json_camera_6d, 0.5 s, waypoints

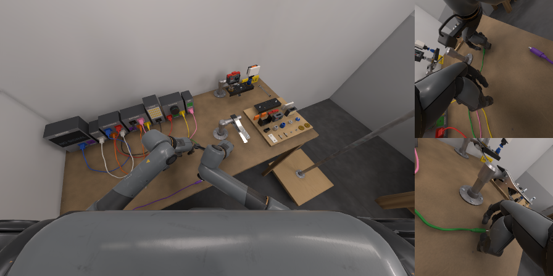R 76 76 726, 1 47 88, 63 -69 36, 11, tips 17 28 107, 26 65 109, 6 44 75, -13 40 67. L -114 75 683, -17 40 90, -90 31 -31, 14, tips 20 -26 124, 25 -68 125, 6 -45 116, -12 -33 68. Base. Head 0 58. Camera 1484, 0 -53 -85
{"right": {"position": [0.076, 0.076, 0.726], "rotation": [-0.777, -0.549, 0.306, 0.629, -0.688, 0.362], "gripper": 0.011, "thumb": [0.017, 0.028, 0.107], "index": [0.026, 0.065, 0.109], "middle": [0.006, 0.044, 0.075], "ring": [-0.013, 0.040, 0.067]}, "left": {"position": [-0.114, 0.075, 0.683], "rotation": [0.403, 0.860, -0.312, -0.900, 0.311, -0.306], "gripper": 0.014, "thumb": [0.020, -0.026, 0.124], "index": [0.025, -0.068, 0.125], "middle": [0.006, -0.045, 0.116], "ring": [-0.012, -0.033, 0.068]}, "base": [0.000, 0.000, 0.000], "head": [-0.001, 1.014]}

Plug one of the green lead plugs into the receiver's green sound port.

{"right": {"position": [0.076, 0.082, 0.736], "rotation": [-0.777, -0.551, 0.304, 0.630, -0.687, 0.363], "gripper": 0.010, "thumb": [0.017, 0.027, 0.107], "index": [0.025, 0.065, 0.109], "middle": [0.006, 0.044, 0.075], "ring": [-0.013, 0.040, 0.066]}, "left": {"position": [-0.113, 0.075, 0.683], "rotation": [0.403, 0.860, -0.312, -0.900, 0.310, -0.306], "gripper": 0.014, "thumb": [0.020, -0.026, 0.124], "index": [0.025, -0.068, 0.125], "middle": [0.006, -0.046, 0.116], "ring": [-0.012, -0.033, 0.068]}, "base": [0.000, 0.000, 0.000], "head": [-0.001, 1.014]}
